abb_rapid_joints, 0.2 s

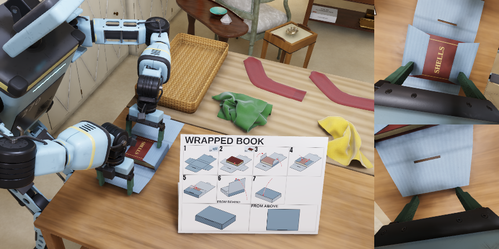R joints 135 29 -119 111 95 -69 -13, 460 -137 20, 0 -7 -100, 100 1 0, 90. L joints 118 34 -95 111 89 -71 -14, 462 71 43, 0 -25 -97, -100 1 0, 110. Torso joints 359. Base. Camera 905 -794 991, -23 71 -67, 94 35 4
T_ROB_R: MoveAbsJ [135.4,28.8,-119.2,110.7,94.6,-69.1,-13.2], vmax, fine, tool0;
T_ROB_R: g_MoveTo 90.3;
T_ROB_L: MoveAbsJ [118.0,34.3,-95.0,110.9,89.4,-70.7,-14.3], vmax, fine, tool0;
T_ROB_L: g_MoveTo 109.6;
Set_torso [358.6];
Set_base [0.0,0.0,0.0];

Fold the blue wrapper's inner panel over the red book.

T_ROB_R: MoveAbsJ [134.9,30.3,-119.1,111.0,94.2,-68.1,-14.6], vmax, fine, tool0;
T_ROB_R: g_MoveTo 90.2;
T_ROB_L: MoveAbsJ [117.6,34.1,-95.3,110.7,89.2,-70.5,-14.5], vmax, fine, tool0;
T_ROB_L: g_MoveTo 109.5;
Set_base [0.0,-0.2,0.0];
